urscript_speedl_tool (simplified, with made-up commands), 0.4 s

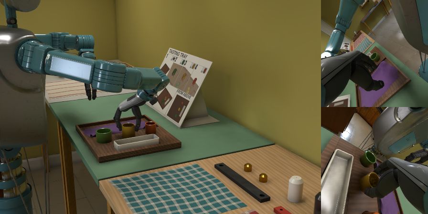R -131 540 1489, -4 99 10, -99 -6 14, 42, tips 15 17 124, 21 75 125, 4 73 126. L -293 448 1627, 2 100 -1, -35 1 94, 43, tips 15 -18 124, 21 -76 125, 4 -76 125. Base. Camera 1400, -1 30 96, 100 2 0

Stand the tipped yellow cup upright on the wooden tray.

right: speedl(in_tool([0.003, -0.002, 0.020, 0.00, 0.00, 0.00]), a=5)
right: rq_move(182)
right: set_thumb([0.000, 0.000, 0.000])
right: set_index([0.000, 0.000, 0.000])
right: set_middle([0.000, 0.000, 0.000])
left: speedl(in_tool([0.000, 0.000, 0.000, 0.00, 0.00, 0.00]), a=5)
left: rq_move(142)
left: set_thumb([0.000, 0.000, 0.000])
left: set_index([0.000, 0.000, 0.000])
left: set_middle([0.000, 0.000, 0.000])
set_base([0.000, 0.000, 0.000])
